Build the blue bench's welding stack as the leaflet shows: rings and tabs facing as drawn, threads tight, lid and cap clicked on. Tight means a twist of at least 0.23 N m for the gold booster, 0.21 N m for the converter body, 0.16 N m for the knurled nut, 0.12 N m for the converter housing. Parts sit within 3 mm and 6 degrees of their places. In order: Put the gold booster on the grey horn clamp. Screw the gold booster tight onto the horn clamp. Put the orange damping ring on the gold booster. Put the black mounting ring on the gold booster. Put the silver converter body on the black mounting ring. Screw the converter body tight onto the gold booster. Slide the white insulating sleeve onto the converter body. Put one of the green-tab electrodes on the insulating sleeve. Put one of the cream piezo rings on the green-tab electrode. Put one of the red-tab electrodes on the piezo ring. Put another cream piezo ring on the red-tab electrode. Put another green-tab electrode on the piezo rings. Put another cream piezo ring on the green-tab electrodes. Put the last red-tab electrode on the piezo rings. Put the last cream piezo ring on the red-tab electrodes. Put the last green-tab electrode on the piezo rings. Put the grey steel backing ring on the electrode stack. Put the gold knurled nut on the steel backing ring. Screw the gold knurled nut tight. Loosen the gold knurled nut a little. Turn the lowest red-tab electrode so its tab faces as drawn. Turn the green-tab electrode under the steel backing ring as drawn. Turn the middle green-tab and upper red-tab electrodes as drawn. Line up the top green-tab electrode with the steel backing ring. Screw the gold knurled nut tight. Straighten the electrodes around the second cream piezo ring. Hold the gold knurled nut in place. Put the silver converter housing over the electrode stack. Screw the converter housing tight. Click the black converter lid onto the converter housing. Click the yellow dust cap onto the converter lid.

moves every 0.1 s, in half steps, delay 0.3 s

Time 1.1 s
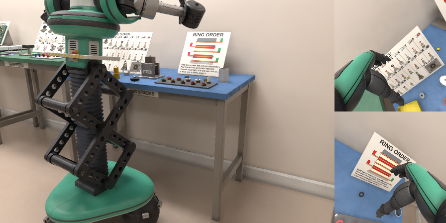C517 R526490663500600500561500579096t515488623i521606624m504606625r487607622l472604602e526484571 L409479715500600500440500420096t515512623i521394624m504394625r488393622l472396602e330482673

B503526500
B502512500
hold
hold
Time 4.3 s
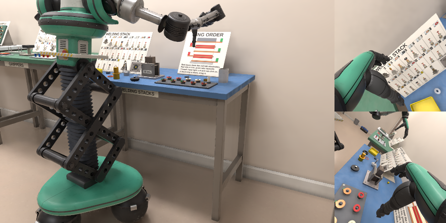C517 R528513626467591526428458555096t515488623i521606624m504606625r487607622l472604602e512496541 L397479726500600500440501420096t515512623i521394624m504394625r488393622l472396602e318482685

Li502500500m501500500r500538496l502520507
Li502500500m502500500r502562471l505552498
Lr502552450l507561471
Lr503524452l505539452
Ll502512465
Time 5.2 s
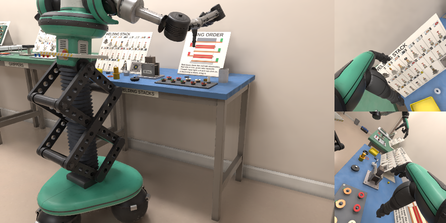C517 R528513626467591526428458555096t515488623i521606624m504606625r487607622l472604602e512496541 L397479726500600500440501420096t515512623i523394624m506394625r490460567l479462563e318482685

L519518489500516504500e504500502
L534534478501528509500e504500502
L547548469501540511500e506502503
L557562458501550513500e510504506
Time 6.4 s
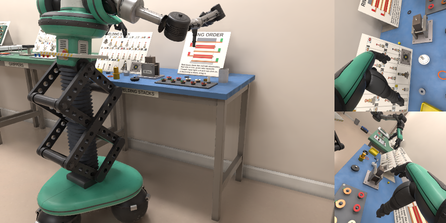C517 R528513626467591526428458555096t515488623i521606624m504606625r487607622l472604602e512496541 L422512700486599508401486499096t515512623i523394624m506394625r490460567l478461560e325484688

L512580392489560493500e512502505
L503568401488554491500e509500504
L496558412488546491500e506500503
L491548424488538491500e508500502
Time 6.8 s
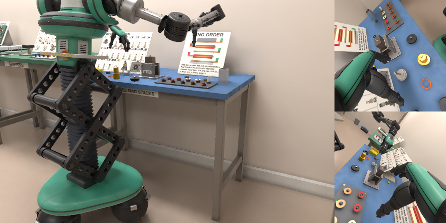C517 R528513626467591526428458555096t515488623i521606624m504606625r487607622l472604602e512496541 L427531678492599508412489546096t515512623i523394624m506394625r490460567l478461560e328484690

R500500500 L490536439491528492500e505500501
L493526456493520495500e504500502
L494516473496512498500e503500501
L498506488
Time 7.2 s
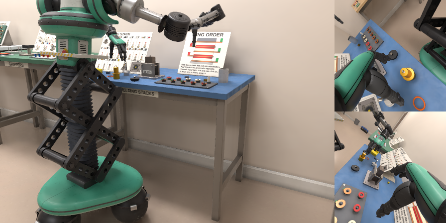C517 R528513626467591526428458555096t515488623i521606624m504606625r487607622l472604602e512496541 L427541662499600503428497569096t515512623i523394624m506394625r490460567l478461560e330484690

hold
hold
hold
L499506503497500499500t500496501i500507501m500504500
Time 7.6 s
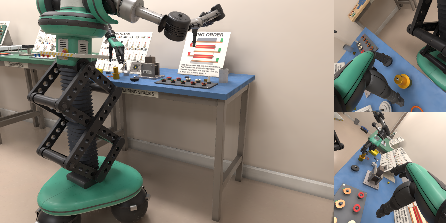C517 R528513626467591526428458555096t515488623i521606624m504606625r487607622l472604602e512496541 L426543658500600501432499573096t515512623i523394624m506394625r490460567l478461560e330484691

L499512503t500491501i500513501m500509500
L499520503t500489501i501514501m500512500
L500524500t500487500i501511500m500512500
L500528500t500488500i500511500m500512500
L500528500t500489500i500504500m500512500
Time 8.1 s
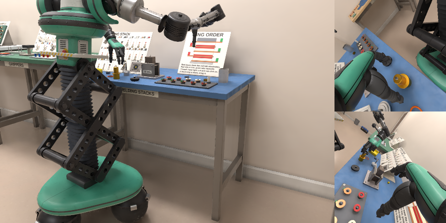C517 R528513626467591526428458555096t515488623i521606624m504606625r487607622l472604602e512496541 L426546659500600500432500573083t515503624i523407626m506403625r490460567l478461560e330485690

L500528500t500494500i500504500m500505500
L501528497t500499500i500500499m501500500
L501528497t500495500i500504500m500502500r500499499l501500499
L500528500t500499500i500501500l501500500
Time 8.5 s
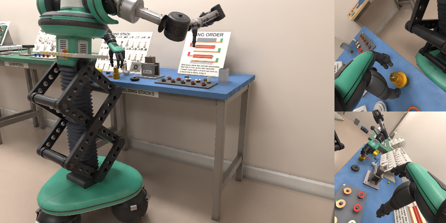C517 R528513626467591526428458555096t515488623i521606624m504606625r487607622l472604602e512496541 L426552659500600500432500573059t515490624i524416626m506416625r490460567l478461560e331488690

L498528501t500495500i500503500
L500528500t500501500i500499500
L500528500i500499500
L500526500i500499500
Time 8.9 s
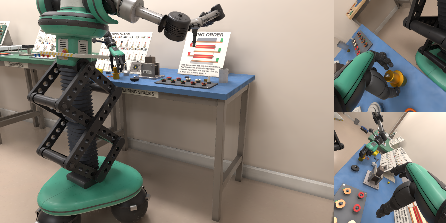C517 R528513626467591526428458555096t515488623i521606624m504606625r487607622l472604602e512496541 L426558659500600500432500573054t515487624i524419625m506418625r490460566l479461560e332490690

L499520498
L500512500t500497500i500503500m500503500
L500506500t500495500i500505500m500505500
Lt500495500i500505500m500505500
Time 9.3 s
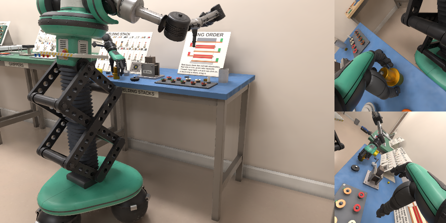C517 R528513626467591526428458555096t515488623i521606624m504606625r487607622l472604602e512496541 L426563658500600500432500573055t515488624i524418625m506418625r490460566l479461560e332492689

Lt500496500i500505500m500505500
Lt500496500i500505500m500505500
Lt500496500i500505500m500505500
Lt500496500i500505500m500505500
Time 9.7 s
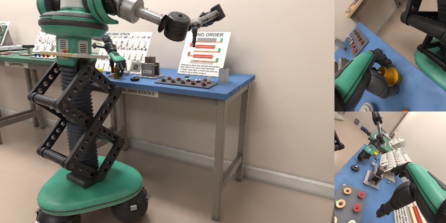C517 R528513626467591526428458555096t515488623i521606624m504606625r487607622l472604602e512496541 L426564658500600500432500573044t515483624i524424625m506424625r490460566l479461560e333492689

Lt500501500i500505500m500505500
Li500505500m500505500
Lt500499500i500501500m501500500
Lt500490499i499502500m500501499l500500499
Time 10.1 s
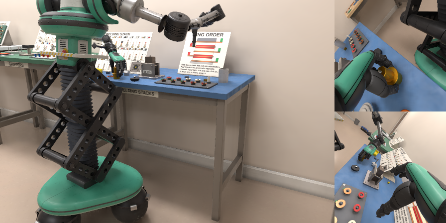C517 R528513626467591526428458555096t515488623i521606624m504606625r487607622l472604602e512496541 L426564658500600500432500573036t515481625i524430625m506430625r490460566l479461560e332492689

Lt501483497i499504499m500504498r500500497l500500497
Lt501481496i499507498m500508497
Lt501484496i499509497r500500497l501500497
Lt501484497i499511498m500510497r500500497l501499498
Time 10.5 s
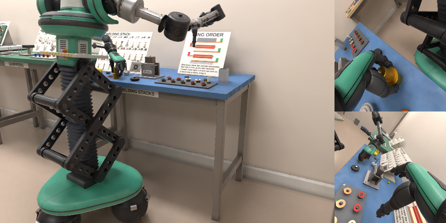C517 R528513626467591526428458555096t515488623i521606624m504606625r487607622l472604602e512496541 L426564658500600500432500573033t515479624i524431626m506431625r490460565l479461558e332492689

Li499510498l501499498
Lr500500497l500500498
L500498500
L500490500t501483496r500499497l500500498
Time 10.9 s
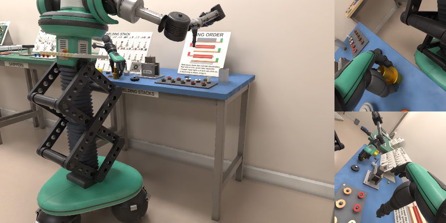C517 R528513626467591526428458555096t515488623i521606624m504606625r487607622l472604602e512496541 L426564658500600500432500573031t515478624i524431626m507432625r490460561l479460555e333492689

L500478500500498500500
L503452501500490500500e491476505
L508430502500478500500r500499498l500499499
L521418504501452502500
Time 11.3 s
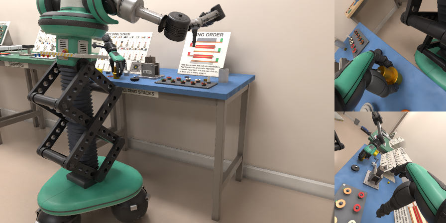C517 R528513626467591526428458555096t515488623i521606624m504606625r487607622l472604602e512496541 L426562658500600500432500573031t515478624i524431626m507432625r490459558l479460553e332492689

L529420506501428502500
L534430508498414501500r499499499l500499499
L537440509498410501500
L541450507500410500500
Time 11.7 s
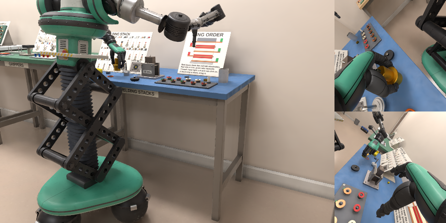C517 R528513626467591526428458555096t515488623i521606624m504606625r487607622l472604602e512496541 L429549659500600500416500555031t515478624i524431626m507432625r490458556l478459552e330487690

L543456507500410500500
L544460509500410500500e584526519
L544462509501408502500e608526519
L544466509501410502500e626528511
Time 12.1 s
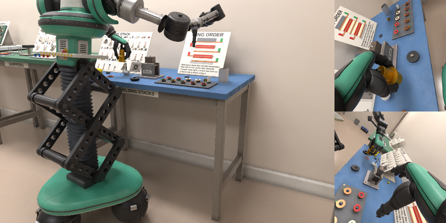C517 R528513626467591526428458555096t515488623i521606624m504606625r487607622l472604602e512496541 L437537661500600499400500495031t515478624i524431626m507432625r489458556l478458551e332486691

L547470510501410502500e637528502
L550474511501410502500e642522490
L552476510502410503500e642492486
L552482507500410504500e636456484
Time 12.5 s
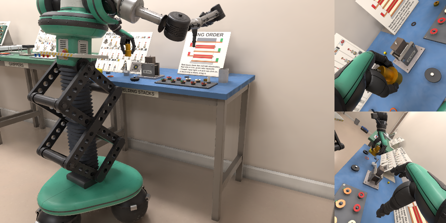C517 R528513626467591526428458555096t515488623i521606624m504606625r487607622l472604602e512496541 L447530663501600498428499430031t515478624i524431626m507432625r489458556l478458551e358493694

L554484510502410503500e630404485
L558486513502410503500e621380474
L565486516502410503500e611390457
L571494515501416502500e601426442
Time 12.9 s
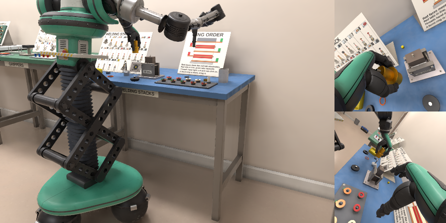C517 R528513626467591526428458555096t515488623i521606624m504606625r487607622l472604602e512496541 L458526665501600498484498401031t515478624i524431626m507432625r489458556l478458551e385485691

L570502513502424499500e588460436
L555508512502446499500e563488445
L537512509500470500500e538502462
L516510504499488498500
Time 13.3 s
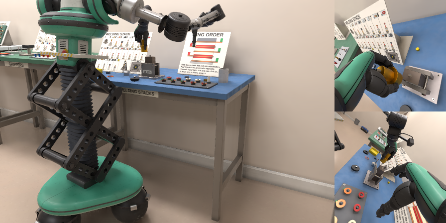C517 R528513626467591526428458555096t515488623i521606624m504606625r487607622l472604602e512496541 L472525668500600499542499409031t515478624i524431626m507432625r489458556l478458551e407469680

hold
hold
L500498500
L500500500
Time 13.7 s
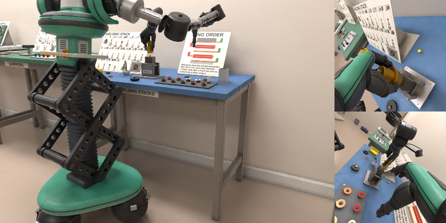C517 R528513626467591526428458555096t515488623i521606624m504606625r487607622l472604602e512496541 L477527669501600499555499416031t515478624i524431626m507432625r489458556l478458551e412469675

L500506496505500504500
L499512494508500509500e517494481
L499514494507500508500e516494484
L500510500
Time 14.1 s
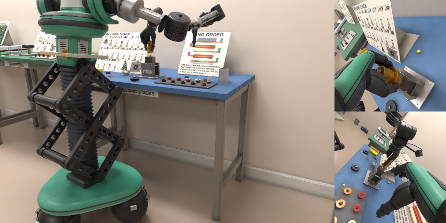C517 R528513626467591526428458555096t515488623i521606624m504606625r487607622l472604602e512496541 L477527669500600500555500416031t515478624i524431626m507432625r489458556l478458551e412470675

L500506500
hold
hold
hold
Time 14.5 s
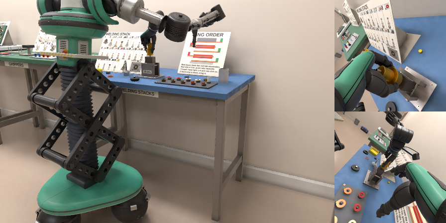C517 R528513626467591526428458555096t515488623i521606624m504606625r487607622l472604602e512496541 L477530669496600503555505416031t515478624i524431626m507432625r489458556l478458551e414469673

L500502500
L500506500
L500508500t502484496r500499500
L500504500500508500500
